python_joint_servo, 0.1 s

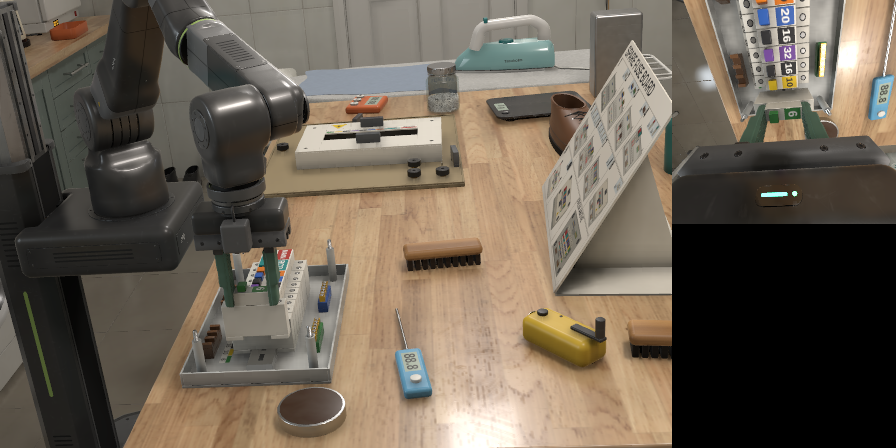R joints 53 57 50 0 73 -143, 410 -571 964, 0 0 -100, 100 0 0, 44. Torso joints 481. Base. Camera 652 -1546 1460, -12 92 -38, 99 9 -10
arm.servo_j([0.922, 0.990, 0.867, -0.005, 1.281, -2.491])
arm.gripper.move(0.044)
torso.move(0.481)
base.move(0.000, 0.000, 0.000)

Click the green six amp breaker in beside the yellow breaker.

arm.servo_j([0.921, 1.011, 0.883, -0.005, 1.244, -2.491])
arm.gripper.move(0.034)
